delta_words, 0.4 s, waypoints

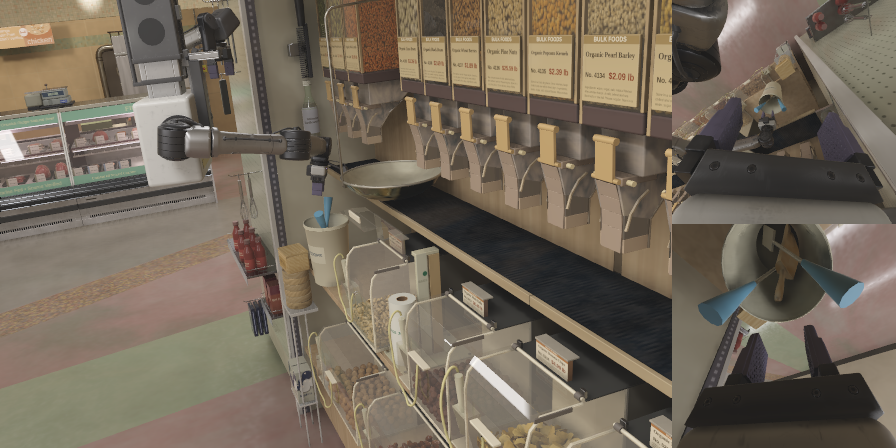R -132 619 2271, -17 98 1, -11 -1 -99, 47. L -463 163 2455, 0 100 0, 42 0 91, 94. Base. Camera 995, -3 32 95, 99 10 0

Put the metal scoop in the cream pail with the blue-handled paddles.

R up 11 tipaway 0 L right 0 B500500500
